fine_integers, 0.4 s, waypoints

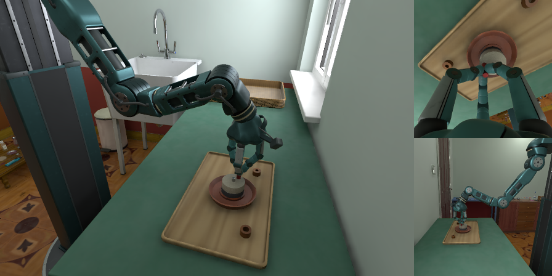R 576 84 846, -2 -3 -100, -81 -59 3, 4, tips 0 -6 150, 11 6 151, -10 6 151. Base. Camera 739 -418 1223, -42 77 -48, 87 48 2
57561,8425,84635,27703,-14108,-92,363,0,-608,14984,1089,628,15077,-1013,585,15057,0,0,0

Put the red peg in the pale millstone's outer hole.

57525,8427,83981,27692,-14100,-172,569,0,539,14296,-550,-315,13975,584,-364,13958,8,0,2
